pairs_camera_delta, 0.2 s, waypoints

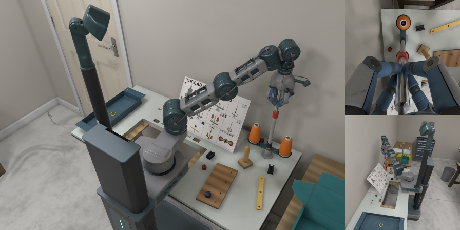R 480 -60 1330, 7 75 65, -99 15 -7, 11, tips 0 -15 156, 15 0 156, 0 15 156, -15 0 156. Base. Camera 1206, -7 -76 -65

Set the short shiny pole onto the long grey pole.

position x=+0 y=+0 z=-1 rotation rx=+0.0 ry=-0.1 rz=+0.0 grip=-11 thumb thumb_x=-1 thumb_y=+20 thumb_z=-12 index index_x=-32 index_y=+0 index_z=-24 middle middle_x=-2 middle_y=-34 middle_z=-27 ring ring_x=+34 ring_y=+0 ring_z=-26 | base forward=+0 left=+0 turn_left=+0.0
